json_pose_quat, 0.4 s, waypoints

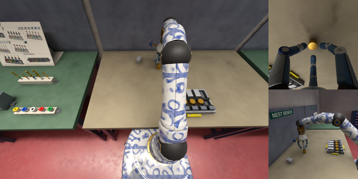R 611 -43 926, 0 0 -100, 52 -86 0, 42, tips 0 -29 147, 25 14 147, -25 14 147. Base. Head 0 55. Camera 12 151 1416, 57 0 -82, 0 -100 0
{"arm": {"position": [0.611, -0.043, 0.926], "rotation": [0.001, 0.963, 0.268, -0.002], "gripper": 0.042, "thumb": [0.000, -0.029, 0.147], "index": [0.025, 0.014, 0.147], "middle": [-0.025, 0.014, 0.147]}, "base": [0.000, 0.000, 0.000], "head": [0.001, 0.961]}

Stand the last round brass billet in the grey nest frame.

{"arm": {"position": [0.609, -0.040, 0.905], "thumb": [0.000, -0.028, 0.147], "index": [0.024, 0.013, 0.147], "middle": [-0.023, 0.014, 0.147]}, "head": [-0.002, 0.960]}
